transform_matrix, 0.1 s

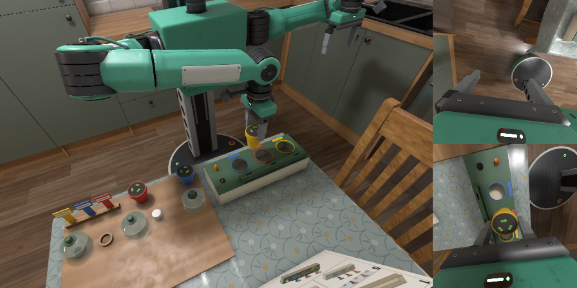R 497 -10 183, 0 -1 -100, -100 2 0, 57. L 338 442 285, 0 1 -100, 0 -100 -1, 110. Camera 913 -303 635, -66 26 -71, 42 91 -6
right matrix: -0.021 -1.000 -0.002 0.497 -1.000 0.021 -0.009 -0.010 0.009 0.002 -1.000 0.183; gripper: 0.057
left matrix: 1.000 -0.001 0.003 0.338 -0.001 -1.000 0.007 0.442 0.003 -0.007 -1.000 0.285; gripper: 0.110

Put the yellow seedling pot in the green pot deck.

right matrix: -0.021 -1.000 0.002 0.505 -1.000 0.021 -0.004 0.043 0.004 -0.002 -1.000 0.185; gripper: 0.054
